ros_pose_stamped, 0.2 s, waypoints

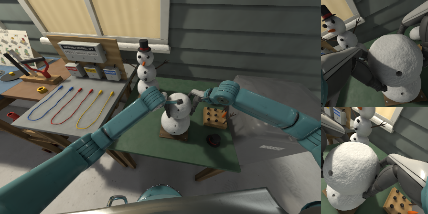R 514 -197 215, 0 31 -95, 100 -1 0, 87, tips 11 -3 125, 18 97 127, 4 101 125. L 511 -83 211, 0 -31 -95, -100 0 0, 89, tips 13 4 125, 18 -100 125, 4 -102 125. Base. Head -6 50. Camera 147 -8 656, 64 -6 -76, -10 -100 0
right_pose: {position: {x: 0.5137, y: -0.1973, z: 0.2145}, orientation: {x: -0.702, y: -0.694, z: -0.111, w: 0.112}}
right_gripper: {position: 0.0866}
right_thumb: {thumb_x: 0.0114, thumb_y: -0.0028, thumb_z: 0.1253}
right_index: {index_x: 0.0184, index_y: 0.0968, index_z: 0.1267}
right_middle: {middle_x: 0.0041, middle_y: 0.1008, middle_z: 0.1252}
left_pose: {position: {x: 0.5113, y: -0.0828, z: 0.2114}, orientation: {x: 0.699, y: -0.698, z: 0.108, w: 0.111}}
left_gripper: {position: 0.0894}
left_thumb: {thumb_x: 0.0134, thumb_y: 0.0038, thumb_z: 0.1247}
left_index: {index_x: 0.0180, index_y: -0.0997, index_z: 0.1254}
left_middle: {middle_x: 0.0041, middle_y: -0.1015, middle_z: 0.1254}
base: {forward: 0.0000, left: 0.0000, turn_left: 0.000}
head: {pan: -0.097, tilt: 0.866}

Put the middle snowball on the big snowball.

right_pose: {position: {x: 0.5115, y: -0.1934, z: 0.2129}, orientation: {x: -0.699, y: -0.697, z: -0.112, w: 0.112}}
right_gripper: {position: 0.0720}
right_thumb: {thumb_x: 0.0149, thumb_y: 0.0000, thumb_z: 0.1261}
right_index: {index_x: 0.0205, index_y: 0.0976, index_z: 0.1264}
right_middle: {middle_x: 0.0041, middle_y: 0.1005, middle_z: 0.1253}
left_pose: {position: {x: 0.5109, y: -0.0858, z: 0.2115}, orientation: {x: 0.699, y: -0.698, z: 0.110, w: 0.112}}
left_gripper: {position: 0.0748}
left_thumb: {thumb_x: 0.0209, thumb_y: -0.0022, thumb_z: 0.1259}
left_index: {index_x: 0.0190, index_y: -0.0963, index_z: 0.1263}
left_middle: {middle_x: 0.0041, middle_y: -0.1011, middle_z: 0.1255}
base: {forward: -0.0002, left: 0.0000, turn_left: 0.000}
